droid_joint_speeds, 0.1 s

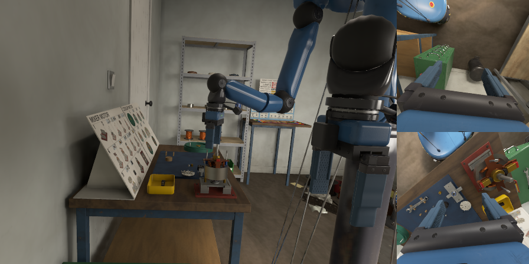R joints -20 8 99 0 -107 44, 455 -78 156, 0 1 -100, 40 91 0, 86. L joints 48 9 106 0 -115 -48, 346 510 201, 0 0 -100, 0 100 0, 94. Torso joints 834. Base. Camera 589 849 350, -8 -98 -16, -100 7 6

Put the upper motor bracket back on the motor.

[0.27, -0.11, -0.44, -0.02, 0.50, -1.46, 0.08, 0.00, 0.00, -0.01, 0.00, 0.00, 0.00, 0.00, 0.000, 0.000, 0.000, 0.00]
